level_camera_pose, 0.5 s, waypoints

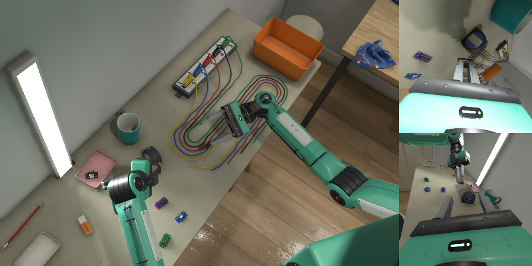R 166 1062 647, -86 17 -48, -49 -49 72, 64. L -4 1122 528, 33 72 61, -5 -63 78, 12. Camera 1219, 11 85 51, 99 -13 0
R542765412414517452451451572064 L499781382533572561495437578012

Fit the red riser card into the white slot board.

R548762415413517453451450572064 L498783376489583554539453579000
